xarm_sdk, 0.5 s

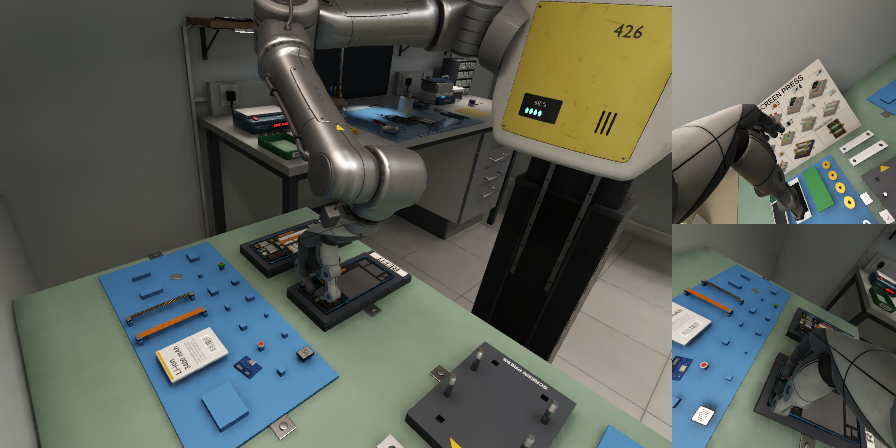R 548 -129 833, 17 18 -97, -5 -98 -19, 3, tips 17 37 123, 19 65 124, 7 47 80, -11 44 71. L 589 306 1112, 0 0 -100, -100 0 0, 104, tips 9 10 133, 25 -112 135, 7 -113 135, -11 -113 131. Base. Camera 850 219 1229, -60 -63 -50, -75 65 7
right.set_servo_cartesian([548.2, -128.7, 832.7, -168.6, -9.1, -4.5])
right.set_gripper_position(27)
right.move_thumb(17.3, 36.6, 122.6)
right.move_index(18.6, 65.4, 124.2)
right.move_middle(7.1, 46.6, 79.5)
right.move_ring(-10.6, 43.7, 70.9)
left.set_servo_cartesian([588.9, 305.7, 1111.9, 179.9, -0.1, -90.0])
left.set_gripper_position(850)
left.move_thumb(8.8, 9.9, 133.1)
left.move_index(24.9, -112.5, 134.8)
left.move_middle(6.5, -112.6, 135.3)
left.move_ring(-11.4, -113.2, 131.3)
base.move(0.0, 0.0, 0.0)

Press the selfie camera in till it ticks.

right.set_servo_cartesian([547.2, -130.0, 821.2, -166.1, -8.5, -4.4])
right.set_gripper_position(31)
right.move_thumb(17.2, 37.3, 122.5)
right.move_index(18.6, 64.5, 124.1)
right.move_middle(7.1, 46.7, 79.7)
right.move_ring(-10.6, 43.8, 70.3)
left.set_servo_cartesian([589.1, 306.7, 1111.4, 179.9, -0.1, -90.0])
base.move(0.0, -0.2, 0.0)
